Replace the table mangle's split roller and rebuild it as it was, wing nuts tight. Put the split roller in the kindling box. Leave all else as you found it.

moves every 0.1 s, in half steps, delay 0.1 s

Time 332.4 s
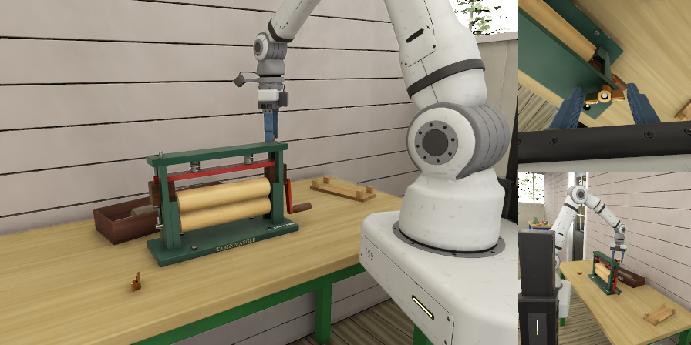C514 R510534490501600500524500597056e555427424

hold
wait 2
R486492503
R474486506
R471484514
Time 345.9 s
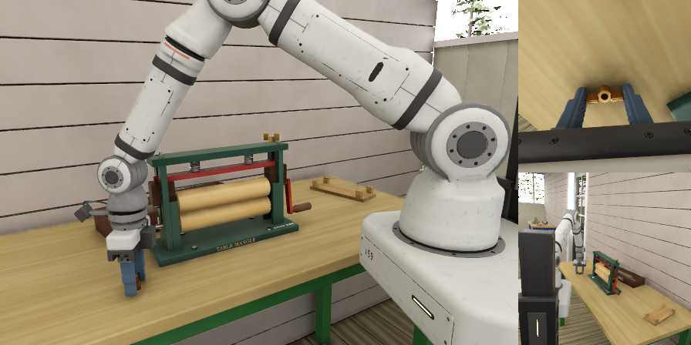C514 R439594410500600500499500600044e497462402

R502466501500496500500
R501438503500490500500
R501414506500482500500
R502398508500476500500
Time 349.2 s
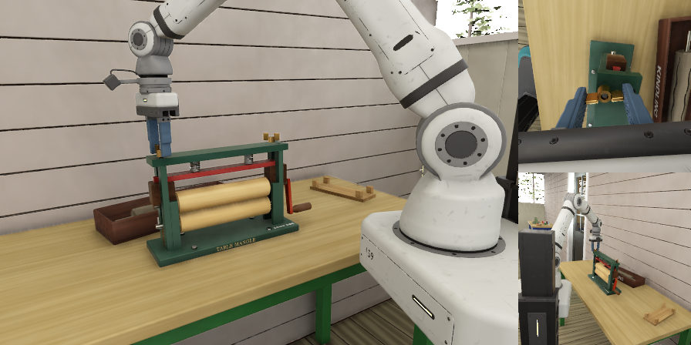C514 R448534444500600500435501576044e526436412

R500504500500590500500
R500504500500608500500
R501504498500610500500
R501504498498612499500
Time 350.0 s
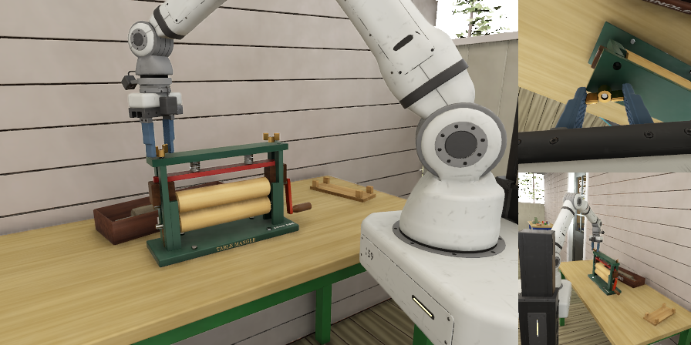C514 R448534444500600500558500581044e526436411

hold
R499504497499506502500
hold
hold
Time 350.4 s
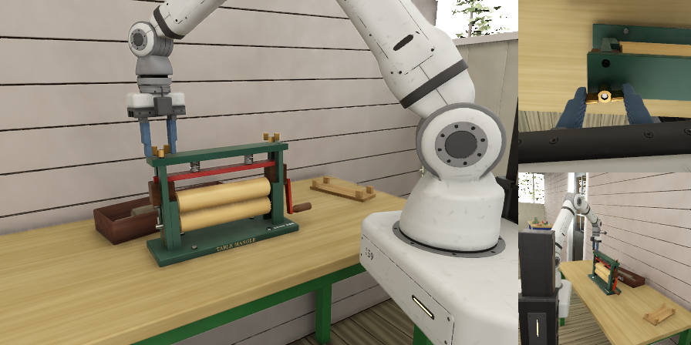C514 R448534444500600500579500561044e526436411

R499504497497500501512
hold
hold
hold
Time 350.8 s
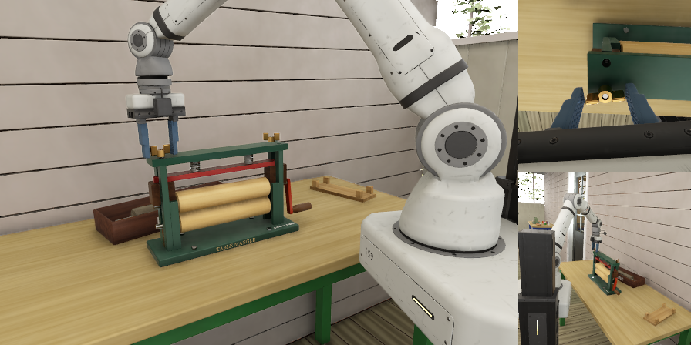C514 R447535444500600500579500561056e526436411

R502500501500500500500
hold
R500500500
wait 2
R490492510
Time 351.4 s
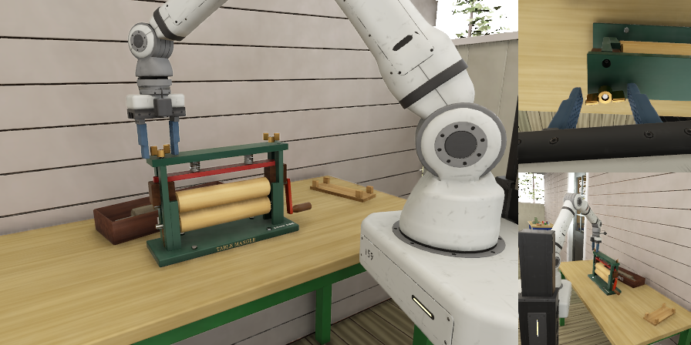C514 R448535444500600500579500561056e526436412

R484484520
R487480530
R499482533
R518488530
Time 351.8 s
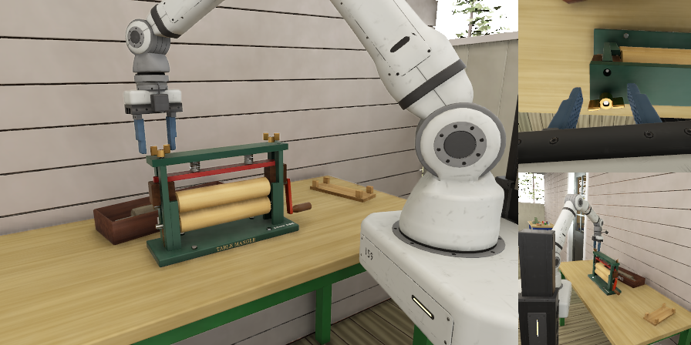C514 R445532448500600499579500561056e524437413

R536496522
R541500518500496500500
R537500513500494500500
R535500502500492500500
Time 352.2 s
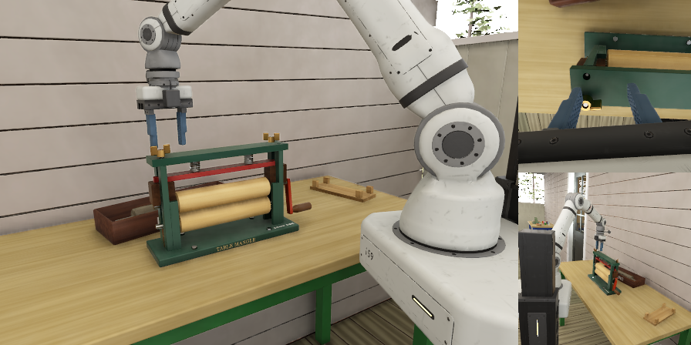C514 R451531453500600499579500562056e528435415

R535500485500492500500
R528500470500492500500
R514500461501492498500
R494500462501492498500
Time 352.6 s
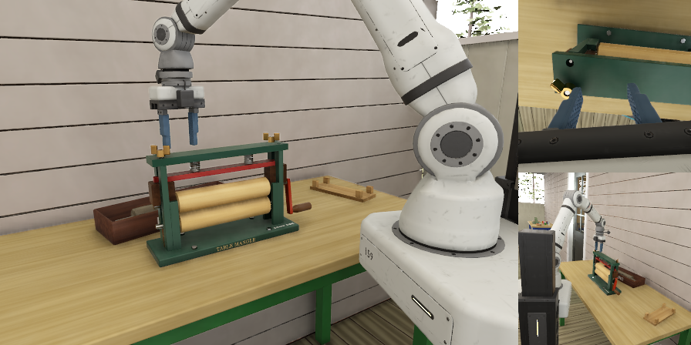C514 R458531451499600499575501566056e533432413

R476500471500492500500
R465500488498492499500
R458500505498492499500
R461502524499492502500
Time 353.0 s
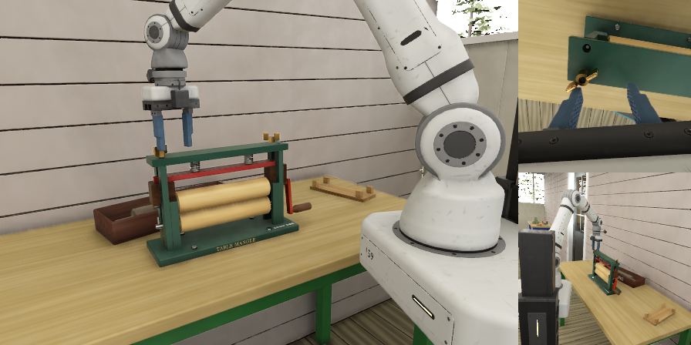C514 R454531445500600500571500570056e531432411

R471502536501492503500
R492500540500492500500
R508500537500492500500
R525500524500494500500
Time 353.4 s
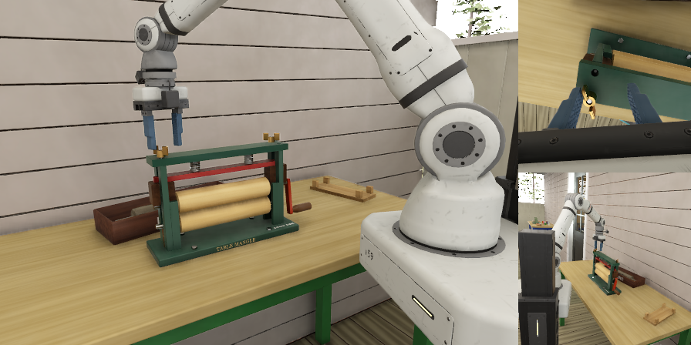C514 R449531452501600499566500575057e527436415

R537500513502494501500
R539500493502492501500
R534498475500492500500
R519498465500492500500
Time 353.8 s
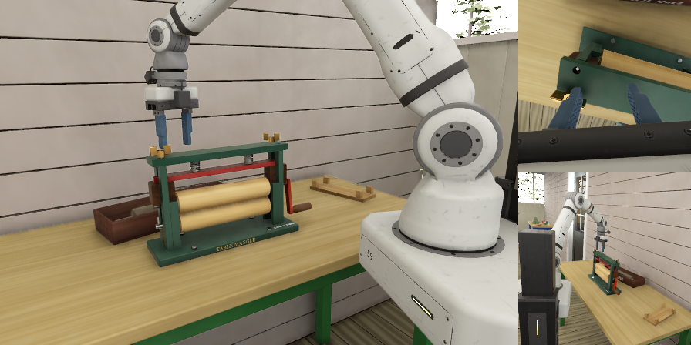C514 R455531454499600500563500578056e531434414

R502500462499492497500
R480500469499492497500
R465502481500492500500
R460502499499492502500
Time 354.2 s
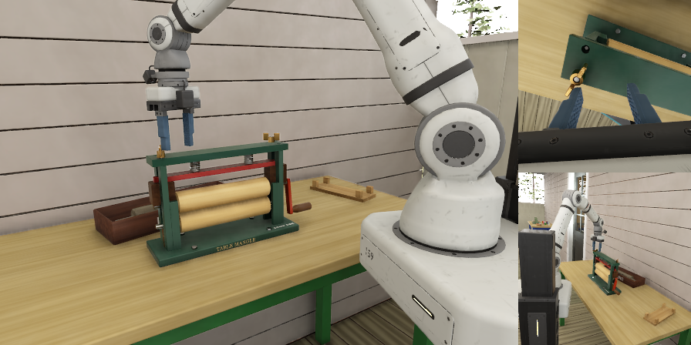C514 R455531447500600500558500581056e531433411

R459500518499492502500
R467500533500492500500
R483500539500492500500
R505500535500494500500
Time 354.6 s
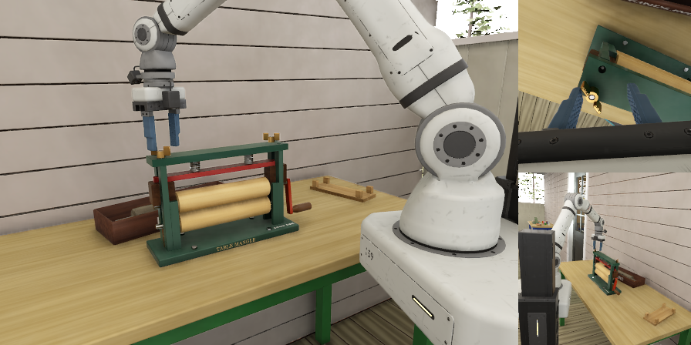C514 R447531451501600500553500585056e525437415

R522500527500494500500
R536500515502492501500
R542500499502492501500
R536500479500492500500
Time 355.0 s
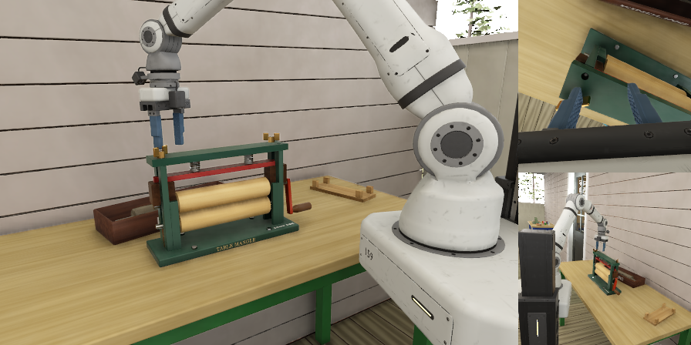C514 R451531455500600500549500587056e528436416

R526498469498492499500
R505500465500492500500
R484500467501492498500
R467500477500492500500
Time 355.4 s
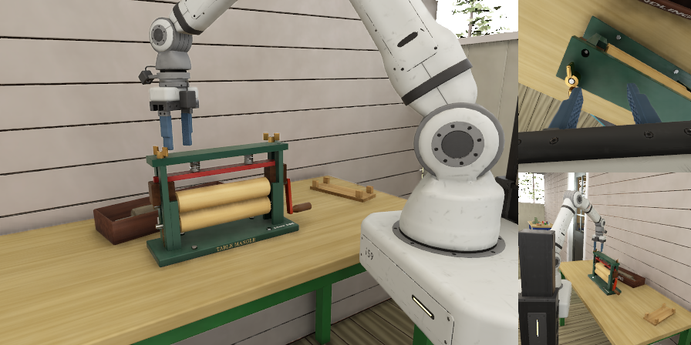C514 R455531449500600500543500590055e531433412

R457500488500492500500
R467500485
R477500477499504502500
R491500482499526502500
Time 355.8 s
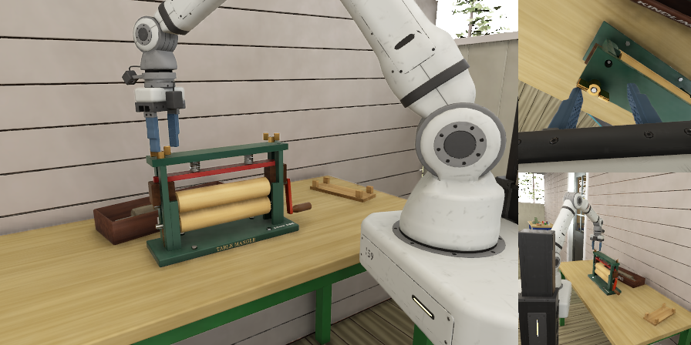C514 R448531445500600500540500592056e527435411

R497500493500550500500
R500500500498562499500
R500502500498562499500
R502512501500552500500
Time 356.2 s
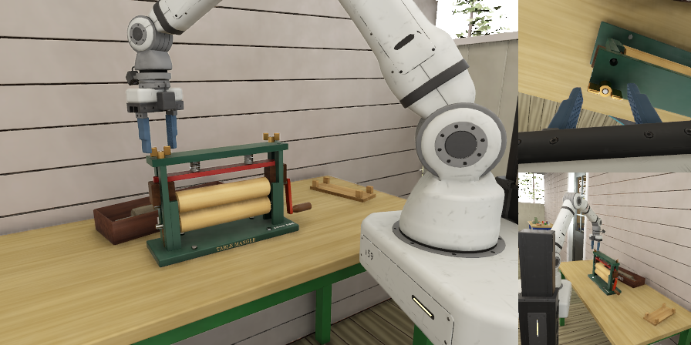C514 R448532444500600500565500576056e527435411

R500522500500540500500
R500516500500522500500
hold
hold
